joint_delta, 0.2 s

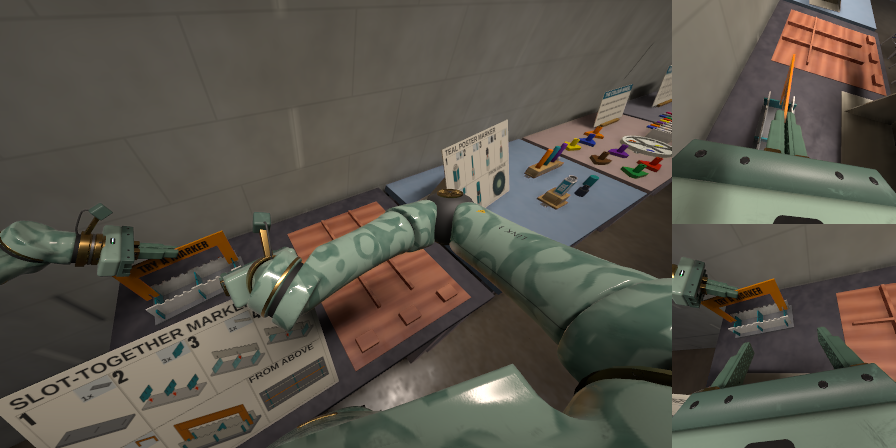R joints 73 12 -91 124 54 -108 -57, 404 76 249, 68 36 -64, 38 -92 -11, 90. L joints 72 58 -85 75 -62 62 -98, 547 282 185, 24 -74 -63, -95 -30 -1, 3. Torso joints 396. Base. Camera 124 -21 630, 66 -18 -73, -26 -97 0

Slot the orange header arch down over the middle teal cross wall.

L495499501497502499495497 B500500500
